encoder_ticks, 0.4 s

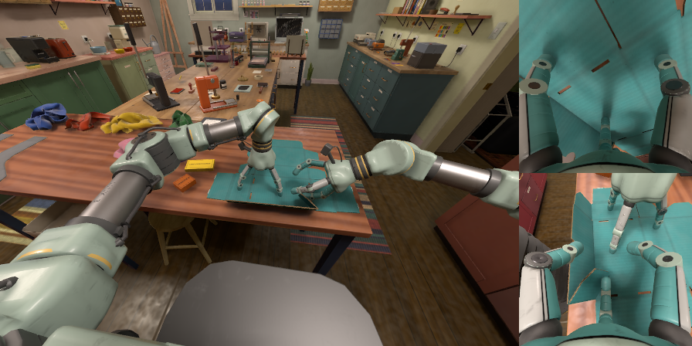R joints 88 50 -93 110 -71 46 -114, 476 -59 81, 5 81 -58, 84 -34 -41, 72, tips 0 -44 147, 38 22 147, -38 23 147. L joints 84 19 -80 85 -138 121 21, 542 66 15, 0 0 -100, 100 -5 0, 142, tips 0 82 147, 71 -41 146, -71 -41 147. Torso joints 283. Base. Camera 107 10 464, 73 11 -68, 14 -99 0
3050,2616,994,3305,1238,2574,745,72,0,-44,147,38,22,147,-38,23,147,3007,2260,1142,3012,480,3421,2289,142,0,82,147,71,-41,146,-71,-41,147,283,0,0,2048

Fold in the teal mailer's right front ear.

3076,2639,980,3315,1208,2572,801,71,0,-43,146,38,22,147,-37,21,147,3000,2259,1138,3014,478,3418,2287,133,0,79,147,68,-38,148,-65,-42,148,283,0,0,2048
